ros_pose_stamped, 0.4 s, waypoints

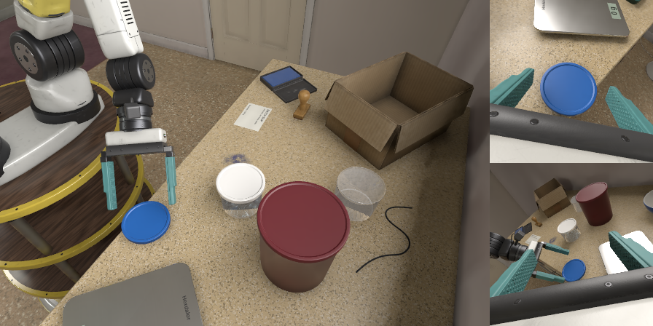R 503 -206 277, 49 78 -38, 77 -59 -22, 110. L 513 9 49, 47 -58 -67, -78 -63 0, 110. Camera 904 -178 576, -38 55 -74, 83 56 -2
right_pose: {position: {x: 0.5030, y: -0.2060, z: 0.2773}, orientation: {x: -0.770, y: -0.310, z: -0.451, w: 0.328}}
right_gripper: {position: 0.1100}
left_pose: {position: {x: 0.5134, y: 0.0086, z: 0.0489}, orientation: {x: 0.824, y: -0.395, z: 0.368, w: 0.173}}
left_gripper: {position: 0.1100}

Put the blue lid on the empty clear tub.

right_pose: {position: {x: 0.5033, y: -0.2060, z: 0.2772}, orientation: {x: -0.770, y: -0.311, z: -0.451, w: 0.327}}
left_pose: {position: {x: 0.5280, y: -0.0097, z: 0.0171}, orientation: {x: 0.825, y: -0.395, z: 0.365, w: 0.174}}
